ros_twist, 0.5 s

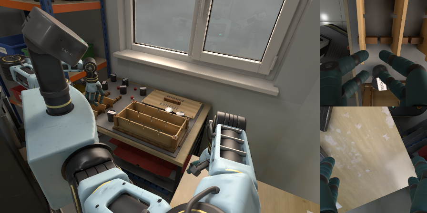R 363 -304 206, 0 0 -100, 0 100 0, 112, tips 19 -66 131, 19 66 131, -19 66 131, -19 -66 131. L 246 436 117, 0 0 -100, 87 50 0, 14, tips 19 15 131, 19 -15 131, -19 -15 131, -19 15 131. Base. Camera 35 -483 700, 49 67 -56, 83 -55 6

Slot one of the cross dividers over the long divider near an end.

right_twist: {linear: {x: -0.001, y: 0.000, z: 0.000}, angular: {x: 0.00, y: 0.00, z: 0.00}}
right_gripper: {position: 0.112}
right_thumb: {thumb_x: 0.000, thumb_y: 0.000, thumb_z: 0.000}
right_index: {index_x: 0.000, index_y: 0.000, index_z: 0.000}
right_middle: {middle_x: 0.000, middle_y: 0.000, middle_z: 0.000}
right_ring: {ring_x: 0.000, ring_y: 0.000, ring_z: 0.000}
left_twist: {linear: {x: -0.080, y: 0.070, z: -0.032}, angular: {x: 0.00, y: 0.00, z: 0.02}}
left_gripper: {position: 0.014}
left_thumb: {thumb_x: 0.000, thumb_y: 0.000, thumb_z: 0.000}
left_index: {index_x: 0.000, index_y: 0.000, index_z: 0.000}
left_middle: {middle_x: 0.000, middle_y: 0.000, middle_z: 0.000}
left_ring: {ring_x: 0.000, ring_y: 0.000, ring_z: 0.000}
cmd_vel: {linear: {x: 0.000, y: 0.000}, angular: {z: 0.000}}
